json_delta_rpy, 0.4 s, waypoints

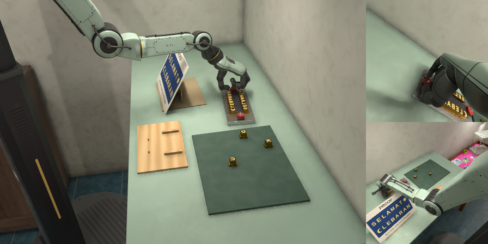R 657 -245 24, 0 0 -100, 78 -62 0, 14, tips 21 33 129, 23 79 131, 8 52 90, -14 49 80. Base. Camera -278 -1134 757, 49 66 -56, 76 -64 -8

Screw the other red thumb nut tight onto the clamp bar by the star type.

{"arm": {"position": {"x": 1.3, "y": -1.2, "z": 0.9}, "rotation": {"roll": 0.1, "pitch": -0.1, "yaw": 25.0}, "grip": 0.13, "thumb": {"thumb_x": 0.1, "thumb_y": -0.7, "thumb_z": -0.1}, "index": {"index_x": 0.1, "index_y": 0.2, "index_z": 0.2}, "middle": {"middle_x": 0.0, "middle_y": 0.0, "middle_z": -0.3}, "ring": {"ring_x": 0.0, "ring_y": 0.0, "ring_z": -0.8}}}
